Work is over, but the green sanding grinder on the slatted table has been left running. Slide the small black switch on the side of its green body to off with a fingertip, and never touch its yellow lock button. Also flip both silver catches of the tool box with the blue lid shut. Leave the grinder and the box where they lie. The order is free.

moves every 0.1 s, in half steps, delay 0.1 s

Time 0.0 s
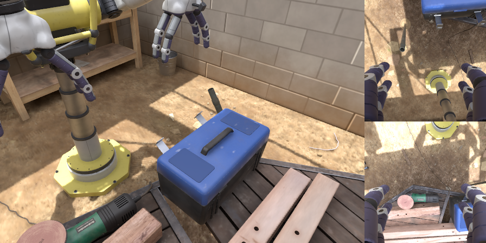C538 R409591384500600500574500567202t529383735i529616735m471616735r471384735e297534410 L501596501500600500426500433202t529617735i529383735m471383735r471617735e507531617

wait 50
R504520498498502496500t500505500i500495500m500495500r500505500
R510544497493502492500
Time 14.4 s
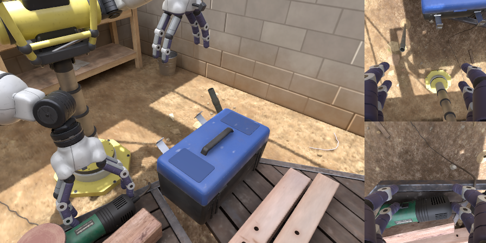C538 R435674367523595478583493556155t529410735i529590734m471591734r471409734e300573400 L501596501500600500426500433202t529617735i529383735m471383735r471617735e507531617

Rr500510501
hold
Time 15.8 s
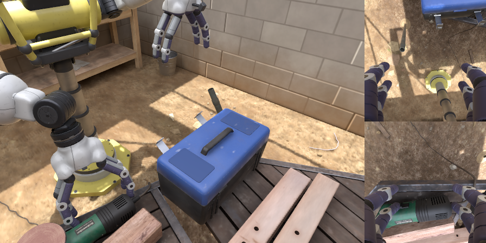C538 R435674367523595478583492556162t529406735i529594735m471592735r471409735e300573400 L501597500500600500425500434199t529612735i529388735m471388735r471612735e507531616

R500502498502500500500m500505501r500496501 L487520451499522488500t500492500i500511500m500511500r500489500
Rm500506499r500495500 L486526439499526484500t500494500i500511500m500511500r500489500
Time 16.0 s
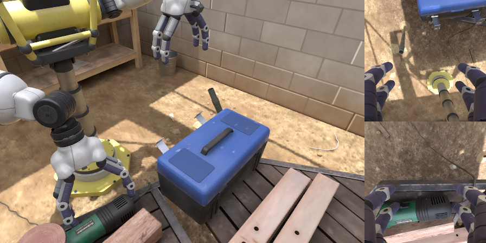C538 R435674367523595478583492555174t529400735i529600735m471595736r471407736e301573400 L500598496504600500421503439184t529605735i529396735m471396735r471604735e506531611

Rr500495500 L483530433497530482500t500495500i500510500m500510500r500490500
Rm500504498r500495499 L481530431497530482500t500494500i500504500m500504500r500496500
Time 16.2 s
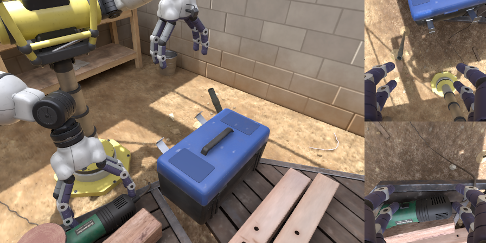C538 R435674367523595479583492555175t529399735i529600735m471598736r471404736e301573400 L499602489509600499415508448172t529600735i529403735m471403735r471597735e504532605

Rm500502499r500496499 L483528433497530482500t500493500i500503500m500503500r500497500e479496451
R500500500 L486528435497530484500t500498501i500509501m500509501r500491501
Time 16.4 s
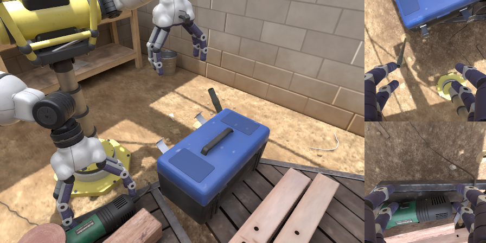C538 R435674367523595479583492555175t529399735i529600735m471600735r471401736e301574400 L497605481515599498410513459166t529597735i529406735m471406735r471594735e502531598

Rr500499499 L484526435495530484500t500499500i500502500m500502500r500498500
L484530435495530482500t500498500i500505500m500505500r500495500
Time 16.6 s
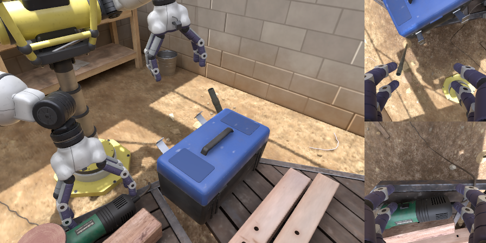C538 R435674367523595479583492555175t529399735i529600735m471601735r471400735e301574400 L496608474520598496407518469159t529595735i529410735m471410735r471590735e500532593

Re498494500 L483530433495530482500t500487501i500515501m500515501r500485501
L484528435495530484500t500499499i500497499m500497499r500503499
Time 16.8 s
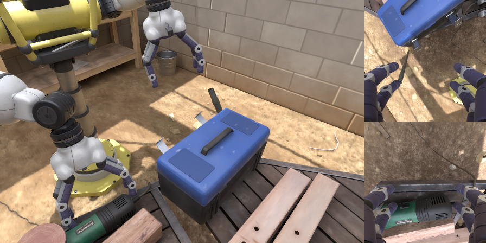C538 R435674367523595479583492555175t529399735i529600735m471601735r471400735e301573400 L494611467526596492405524480156t529593735i529411735m471411735r471589735e497532587

L486528437495530484500i500493499m500493499r500507499
R496498504t500493500i500508500m500507500r500493500 L486532437495530484500
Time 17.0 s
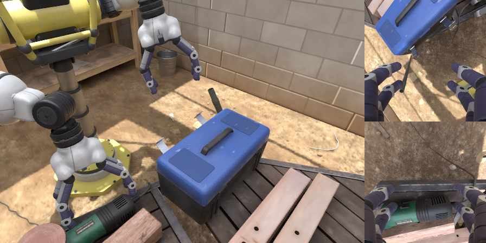C538 R435674367523595479583492555175t529399735i529600735m471601735r471400735e301573400 L493614459530595489405529491149t529589735i529415735m471415735r471585735e496534582

R489484511496496496500t500492500i500509500m500508500r500492500 L485530433495532484500
R475466522492494495500 L484528435495532484500
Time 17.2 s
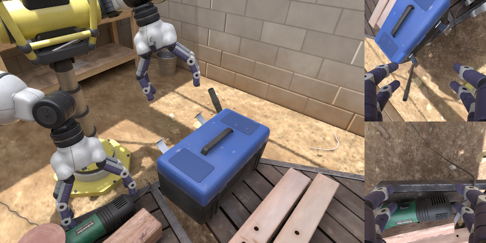C538 R435674368524595479583492556184t529395735i529605735m471605735r471396735e298572400 L492617452534593484406535502159t529593734i529408735m471408735r471592735e494535578

R460450529492496495500i500502500 L484526437493530482500
R450444535494498494500 L486528437493530482500
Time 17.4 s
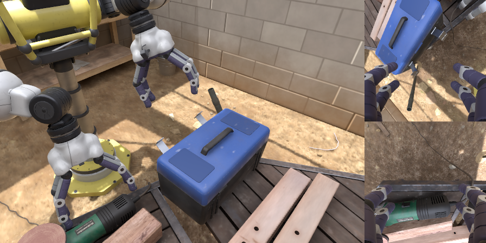C538 R432669370527593475581492558192t529391735i529609734m471609734r471392735e292568398 L490620444537591480409540513160t529593734i529408734m471408734r471592734e492537573

R440438538494498494500e419458493 L486530435495532484500
R433434541494500496500e420456497 L486530435495530484500e482512471
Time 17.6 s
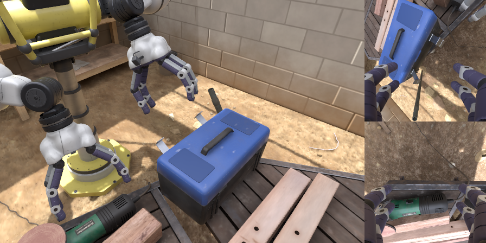C538 R426662374529591472581492559193t529391735i529609734m471609735r471391735e283564397 L489623437540588474414546523160t529593734i529408734m471408734r471592734e490539570

R429428545496500496500e418462500 L486528435495530484500
R435432543496500496500e426464503 L486524439495530484500
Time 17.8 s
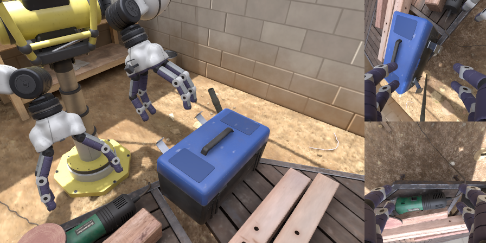C538 R419655379532590469580492559193t529391735i529609734m471609735r471391735e273559397 L487626430542585469420551532160t529593734i529408734m471408734r471592734e487540566

R448448532498500498500 L489522451495524488500
R465468522500500502500 L496514468495516492500
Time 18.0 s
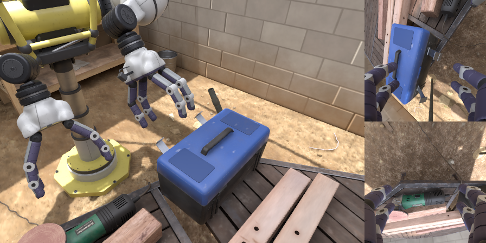C538 R411647383534588466580491559193t529391735i529609734m471609735r471391735e265556397 L486629423543583464427555540160t529593734i529408734m471408734r471592734e486542563

R485484509 L499508484
R496496502
